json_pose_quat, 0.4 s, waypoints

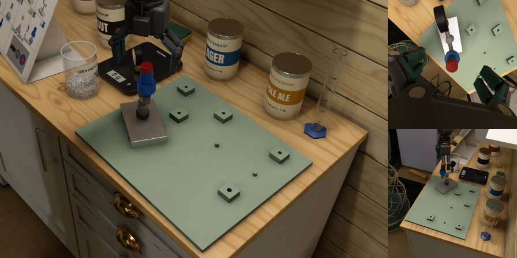R 739 -320 239, -1 0 -100, 45 -89 -1, 112. Camera 123 -903 827, 60 43 -68, 63 -77 6
{"arm": {"position": [0.739, -0.320, 0.239], "rotation": [0.003, -0.973, -0.231, 0.004], "gripper": 0.112}}

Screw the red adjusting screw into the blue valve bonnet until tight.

{"arm": {"position": [0.727, -0.332, 0.259], "rotation": [0.003, -0.973, -0.232, 0.004]}}
